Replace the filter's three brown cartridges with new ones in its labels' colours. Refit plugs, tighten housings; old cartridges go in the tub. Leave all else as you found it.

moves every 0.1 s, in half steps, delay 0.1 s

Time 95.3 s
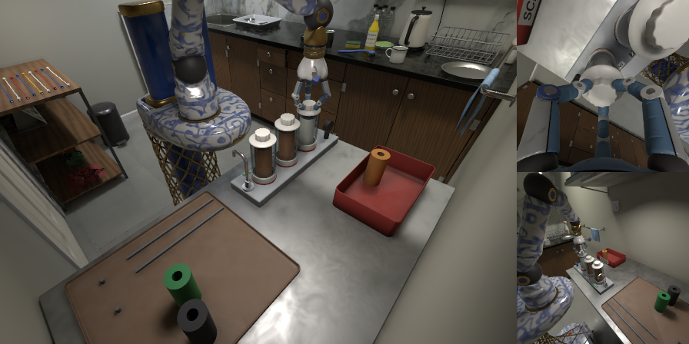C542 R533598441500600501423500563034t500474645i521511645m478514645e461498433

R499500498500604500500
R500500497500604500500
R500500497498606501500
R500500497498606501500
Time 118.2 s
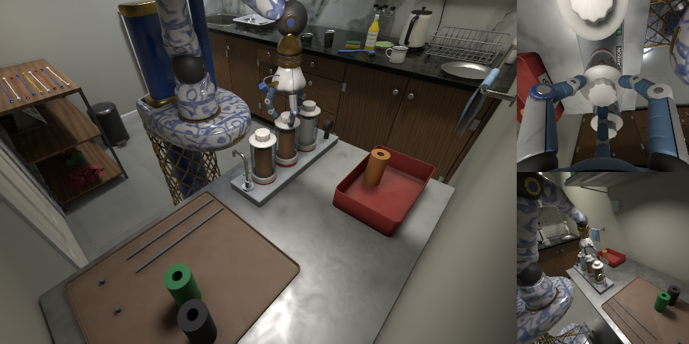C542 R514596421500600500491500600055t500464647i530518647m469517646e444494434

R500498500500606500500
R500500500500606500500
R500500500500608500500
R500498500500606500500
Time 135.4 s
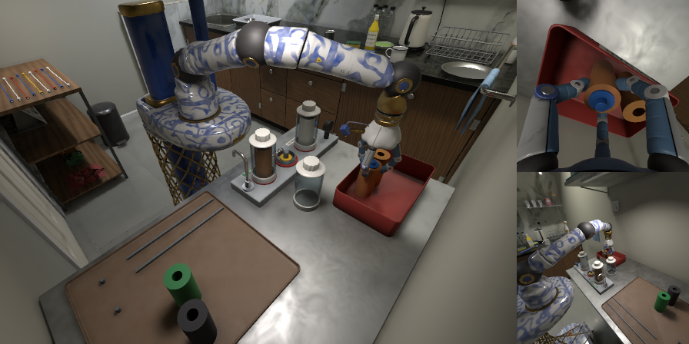C542 R571621388500600500567500574043t500471646i525515645m473514646e494543411

R500502500
hold
hold
R500500500500502500500t500514495i482490492m520489491
R500500500500504500500t500505499i493496498m507496498
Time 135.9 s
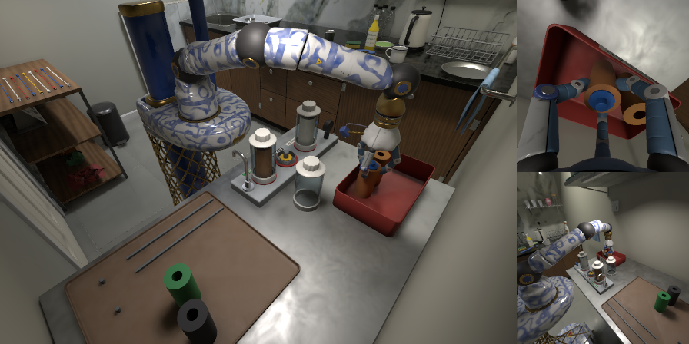C542 R571622388500600500568500574043t500471646i525515645m473514646e494544411

R500500500500504500500t500499500i501500500m499500500
R500496500500504500500t500499500i501501500m499500500
R500480500502508499500t500498500i501501500m499501500
R499460498502512499500t500498500i501501500m499501500
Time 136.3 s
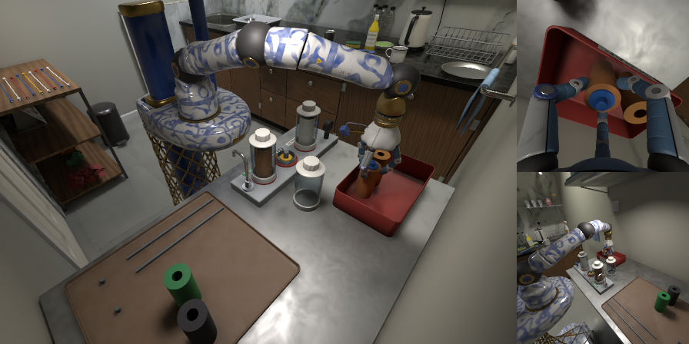C542 R571621388500600500570500571048t500469646i527516646m471516646e494543411

R495446496502518499500t500494500i505503500m496503500
R491442494504526499500t500492500i507504500m493505500
R481450484504530499500t500493500i507504500m494504500
R472458473502530499500
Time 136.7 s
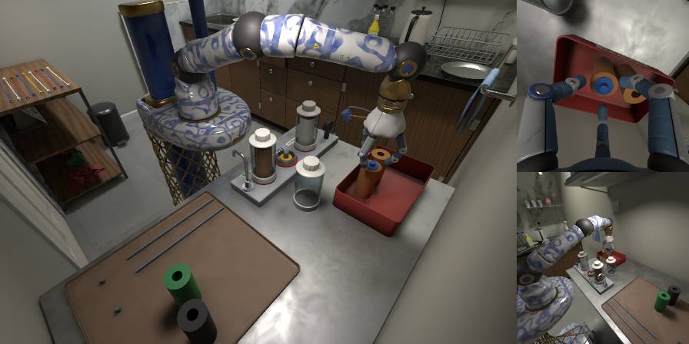C542 R570611387501600502579498561057t500464646i531518646m468518646e492539412

R460464467503532500500
R453466460504534499500
R450472457503536498500t500499501
R448478453503536498500
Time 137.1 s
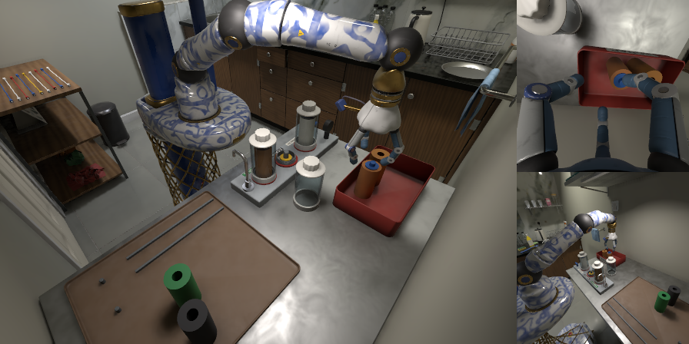C542 R561602378503600503593496536065t500460646i535521646m464520646e485533409

R449482455503536498500
R448482453503536498500e456484482
R448484453503534498500
R448486453503534498500
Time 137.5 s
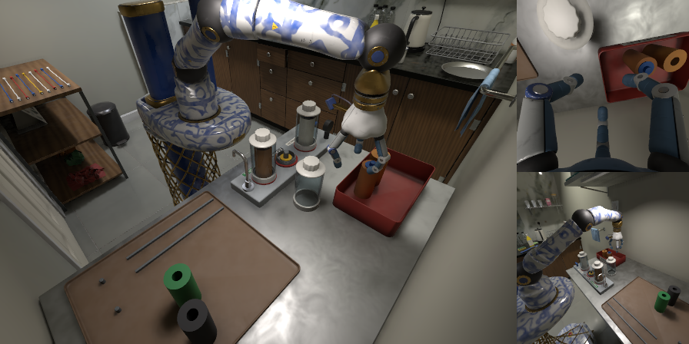C542 R549598368506600505599493509066t500459647i535521646m464520646e476528405

R446488454502536499500
R445490453502536499500
R448490453502536496500
R448492453502536496500
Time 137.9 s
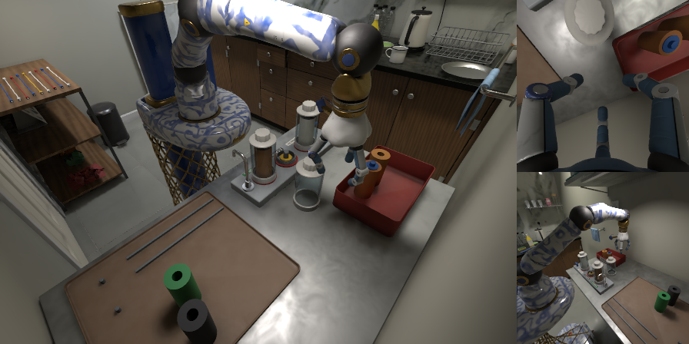C542 R538596358509599504598492482066t500459647i535521646m464520646e467524403

R446492454500536497500
R446492454500536497500
R445494453500534497500
R447494452500534497500
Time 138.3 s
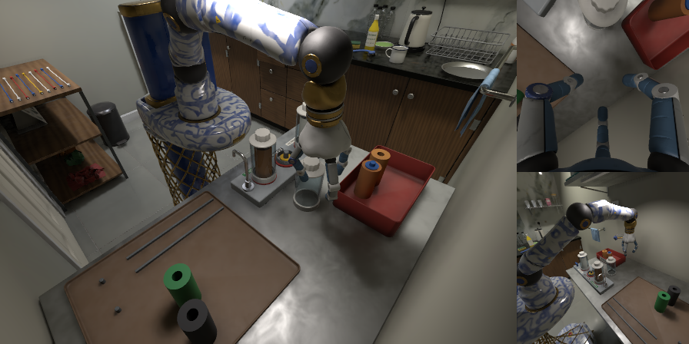C542 R526594347513599502589489455066t500459647i535521646m464520646e460522402

R448494453500536497500e470498492
R448494453499536496500e470498492
R446494454498536497500e474498494
R446494454499536498500
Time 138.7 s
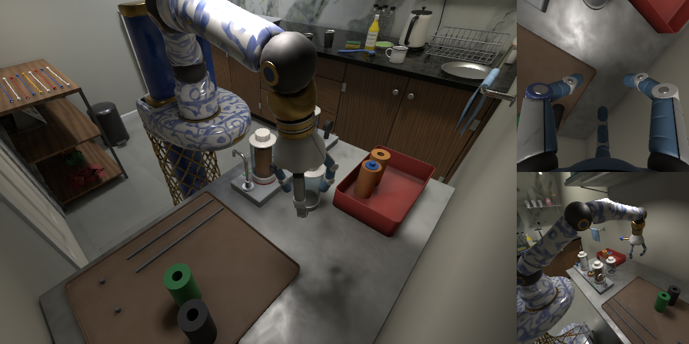C542 R514593336516599498573487433066t500459647i535521646m464520646e453521400

R448496453500534497500
R448498453498534497500
R448498453498536497500
R446498454498536497500
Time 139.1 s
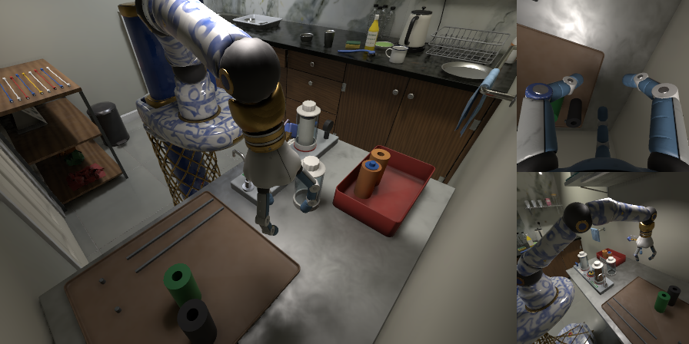C542 R502592326516598493552485416066t500459647i535521646m464520646e449522399

R448500453498536497500
R445500453498536497500
R446500454496536498500
R449502455497536500500
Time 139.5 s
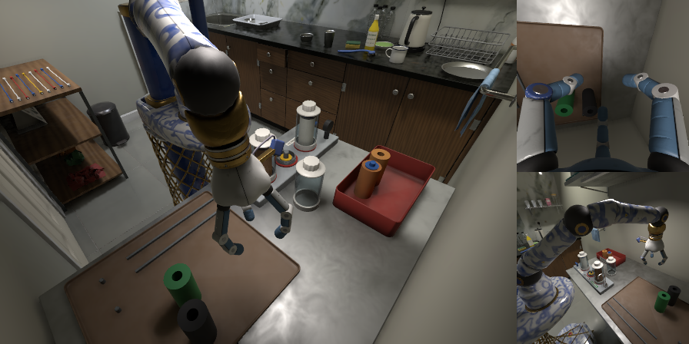C542 R491592315516598487526483405066t500459647i535521646m464520646e445524397

R448504453497536500500
R447506452496536498500
R448508453496536498500
R448510453496536498500
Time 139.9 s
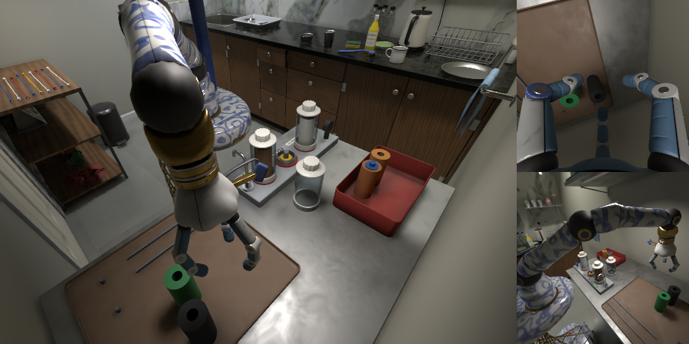C542 R480593306513597482502481402066t500459647i535521646m464520646e444528395

R449516455496536498500
R452522455497534500500
R458528461496534501500
R466536468496530501500
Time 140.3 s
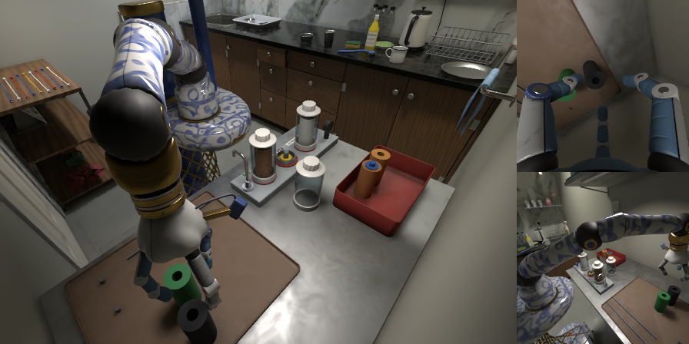C542 R469596296509597477476479405066t500459647i535521646m464520646e444536390

R476534480497524500500
R490528490497518500500
R498516497
R500504500498502501500
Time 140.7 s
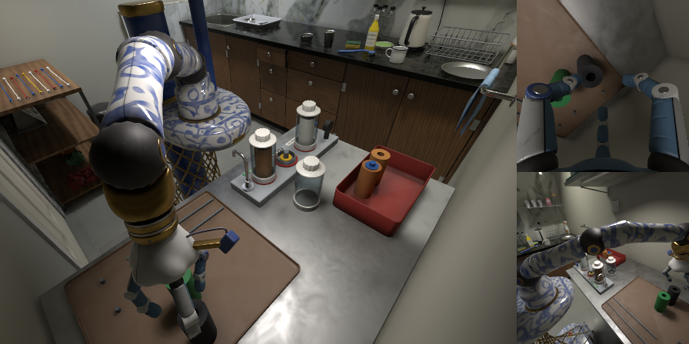C542 R464604291504596473457477412066t500459647i535521646m464520646e444541388

R500502500500502500500
hold
hold
hold
R501516509
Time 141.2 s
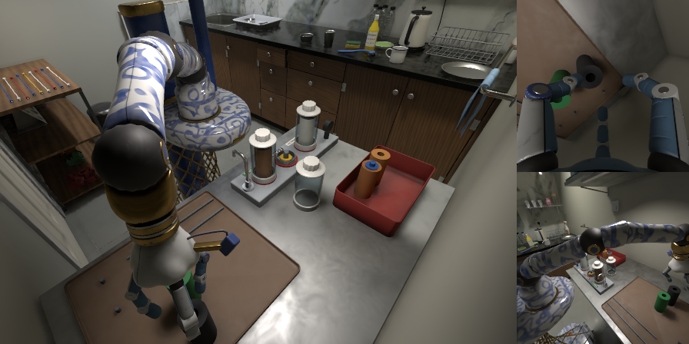C542 R463605291504596473456477413066t500459647i535521646m464520646e444541388

R504536517
R502546513
R501548504e489508495
R500552500
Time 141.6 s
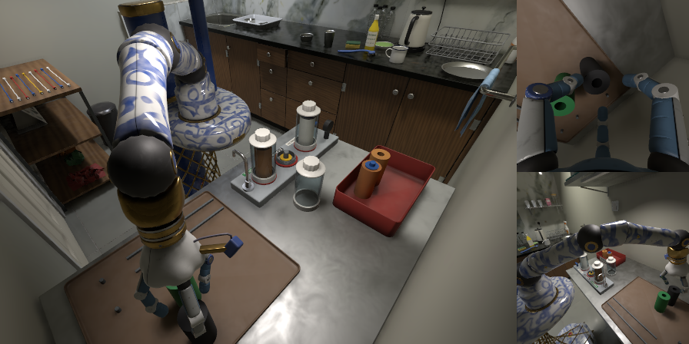C542 R464611293504596473457477413066t500459647i535521646m464520646e443538389

R499548498
R500540500
R500528500
R500514500
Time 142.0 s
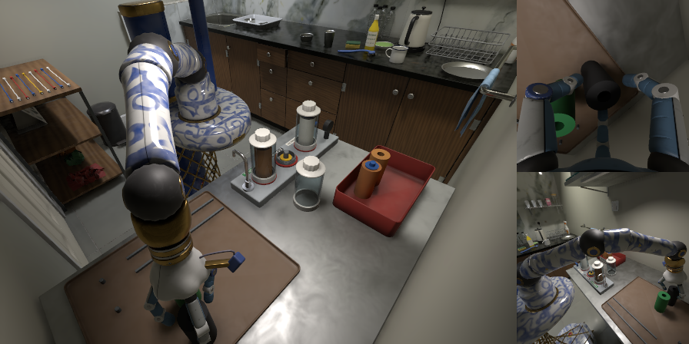C542 R464622293504596473457477413066t500459647i535521646m464520646e442542387

hold
hold
Rt500504500i498499501m502499501
Rt500509500i494496501m507496501
Rt500512499i490494500m510494500
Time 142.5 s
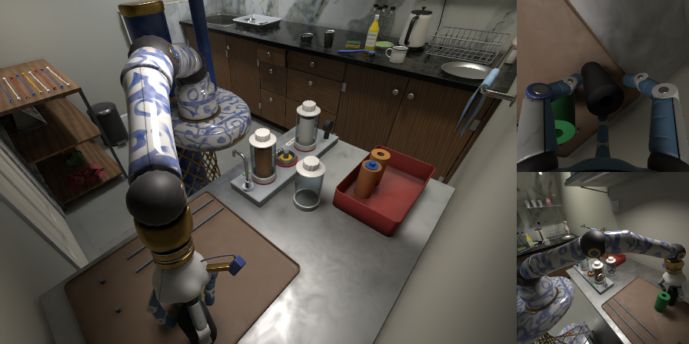C542 R464624293504596473457477413065t500460647i535521646m464520646e442543387

Rt500506500i491494500m510494500
Rt500500499i495497500m505497500
Rt500504499i496498499m505497499
Rt500514496i486493494m514492494
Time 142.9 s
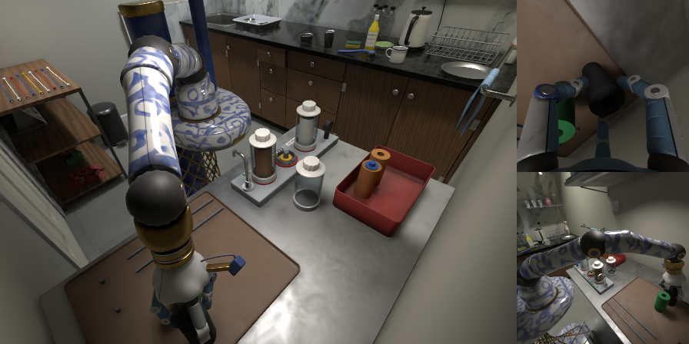C542 R464624293504596473457477413048t500468647i527516647m472516647e442543387

Rt500521493i476487488m524486488
R500496500t500522491i473485486m528484485
R500476500500502500500
R501452502500504500500
